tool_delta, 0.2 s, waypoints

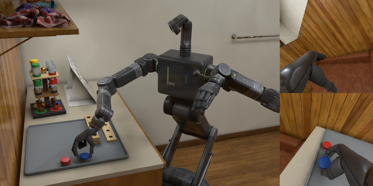R -253 812 1188, 6 94 -33, -99 0 -17, 38, tips 15 20 124, 24 72 125, 6 72 125, -10 41 58, -21 41 53. L 252 530 1106, -27 87 -42, 47 49 73, 96, tips 15 12 123, 21 -106 124, 4 -106 125, -13 -107 122, -28 -104 102. Base. Camera 1665, 1 38 93, 100 -1 0

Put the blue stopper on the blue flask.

R500504465500500500485t501523494i499488497m500489496r499501499l500500499 L500500500500500500500 B500500500
